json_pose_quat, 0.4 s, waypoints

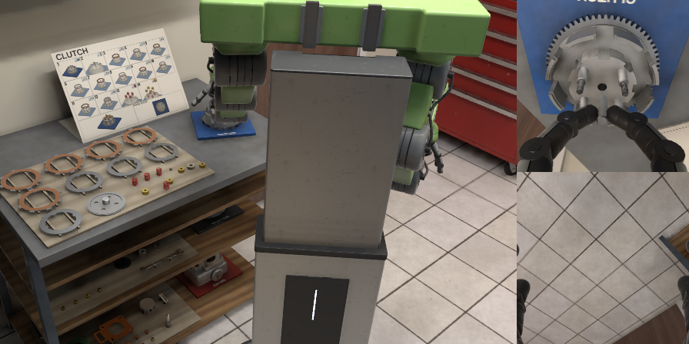R 349 -297 85, 0 0 -100, 0 100 0, 126, tips 18 -74 147, 18 74 147, -18 74 147, -18 -74 147. L 649 297 106, 15 4 -99, -31 95 -1, 126, tips 18 103 129, 18 -104 128, -18 -11 147, -18 11 146. Base. Camera -1082 102 976, 83 3 -55, 6 -100 3
{"right": {"position": [0.349, -0.297, 0.085], "rotation": [0.001, 0.000, -1.000, 0.000], "gripper": 0.126, "thumb": [0.018, -0.074, 0.147], "index": [0.018, 0.074, 0.147], "middle": [-0.018, 0.074, 0.147], "ring": [-0.018, -0.074, 0.147]}, "left": {"position": [0.649, 0.297, 0.106], "rotation": [0.078, -0.156, 0.985, 0.008], "gripper": 0.126, "thumb": [0.018, 0.103, 0.129], "index": [0.018, -0.104, 0.128], "middle": [-0.018, -0.011, 0.147], "ring": [-0.018, 0.011, 0.146]}, "base": [0.000, 0.000, 0.000]}

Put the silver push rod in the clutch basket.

{"right": {"position": [0.350, -0.297, 0.085]}, "left": {"position": [0.650, 0.296, 0.088], "rotation": [0.081, -0.156, 0.984, 0.009], "index": [0.018, -0.105, 0.126], "middle": [-0.018, 0.000, 0.142], "ring": [-0.018, 0.001, 0.142]}}
